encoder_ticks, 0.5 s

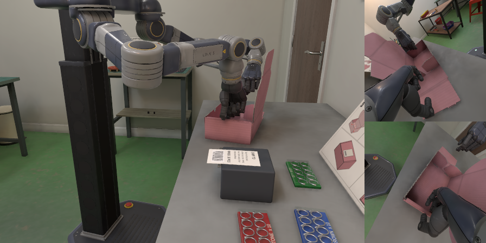R joints 34 76 -86 88 83 -81 -30, 464 -108 867, -4 -38 -92, 10 92 -38, 11, tips 17 28 106, 17 66 108, 6 44 74, -10 40 66, -21 39 60. L joints 53 72 -80 68 111 -85 -82, 499 228 874, -1 -9 -100, 9 99 -9, 30, tips 16 -16 107, 16 -78 108, 6 -44 74, -10 -40 66, -21 -39 60. Torso joints 533. Base. Camera 587 -973 1158, -28 91 -32, 96 29 -1
2433,2915,1069,3054,2993,1131,1703,11,17,28,106,17,66,108,6,44,74,-10,40,66,-21,39,60,2646,2863,1135,2825,3312,1075,1112,30,16,-16,107,16,-78,108,6,-44,74,-10,-40,66,-21,-39,60,533,0,0,2048

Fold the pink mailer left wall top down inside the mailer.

2406,2908,1043,3033,2967,1126,1716,7,17,28,107,18,60,108,6,44,75,-10,40,67,-21,38,60,2644,2841,1130,2791,3298,1071,1070,30,16,-16,107,16,-78,108,6,-44,74,-9,-40,67,-21,-39,59,533,0,0,2048
